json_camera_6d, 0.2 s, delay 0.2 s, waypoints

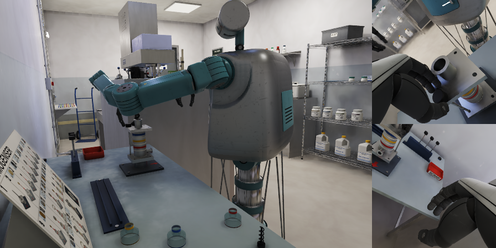R 1 -112 1397, 3 98 17, -98 6 -18, 38, tips 14 20 124, 24 73 125, 7 73 125. L -261 -3 1112, 3 98 17, -87 11 -48, 30, tips 16 -25 123, 24 -70 125, 6 -70 124. Base. Camera 393, -3 -98 -18
{"right": {"position": [0.001, -0.112, 1.397], "rotation": [0.184, 0.167, -0.969, -0.983, 0.057, -0.177], "gripper": 0.038, "thumb": [0.014, 0.020, 0.124], "index": [0.024, 0.073, 0.125], "middle": [0.007, 0.073, 0.125]}, "left": {"position": [-0.261, -0.003, 1.112], "rotation": [0.493, 0.134, -0.859, -0.869, 0.112, -0.481], "gripper": 0.030, "thumb": [0.016, -0.025, 0.123], "index": [0.024, -0.070, 0.125], "middle": [0.006, -0.070, 0.124]}, "base": [0.000, 0.000, 0.000]}

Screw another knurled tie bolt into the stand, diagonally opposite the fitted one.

{"right": {"position": [0.001, -0.112, 1.397], "rotation": [0.184, 0.167, -0.969, -0.983, 0.057, -0.177], "gripper": 0.038, "thumb": [0.014, 0.021, 0.124], "index": [0.024, 0.073, 0.125], "middle": [0.007, 0.073, 0.125]}, "left": {"position": [-0.261, -0.008, 1.111], "rotation": [0.498, 0.132, -0.857, -0.867, 0.110, -0.487], "gripper": 0.035, "thumb": [0.015, -0.022, 0.124], "index": [0.024, -0.071, 0.125], "middle": [0.006, -0.070, 0.124]}, "base": [-0.001, 0.000, 0.000]}
